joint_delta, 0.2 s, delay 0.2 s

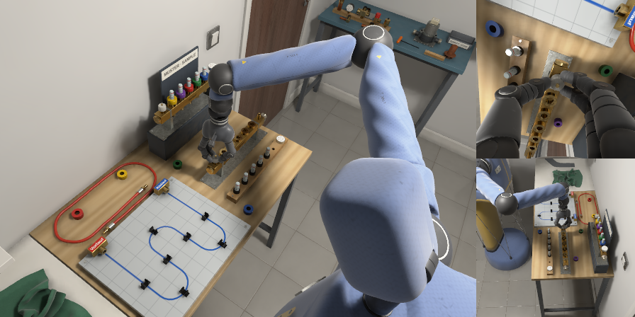R joints 110 45 -118 109 -73 9 123, 728 -294 130, 0 0 -100, 87 48 0, 14, tips 0 -19 176, 15 17 177, -15 19 177. Torso joints 736. Camera 85 301 1118, 45 -49 -75, -67 -74 9

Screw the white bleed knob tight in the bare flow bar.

R497499506499495498539486t500532481i500475488m500475488
